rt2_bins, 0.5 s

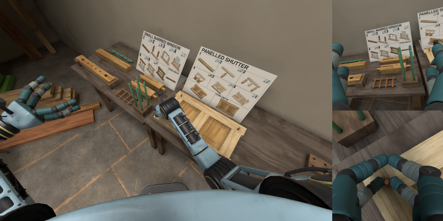R 540 -20 63, 51 14 -85, 26 -97 0, 0, tips 19 -6 130, 19 7 131, -19 10 132, -19 -12 131. L 436 317 361, 80 -60 -7, -60 -76 -25, 112, tips 19 66 131, 19 -66 131, -19 -66 131, -19 66 131. Base. Camera 123 -6 678, 56 -6 -83, -10 -100 0

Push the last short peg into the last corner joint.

0 128 128 124 128 128 128 255 128 128 128 128 128 128 128 128 128 128 128 128 128 128 128 128 128 128 0 128 128 128 128 128 128 128 128 128 128 128 128 128 128 128
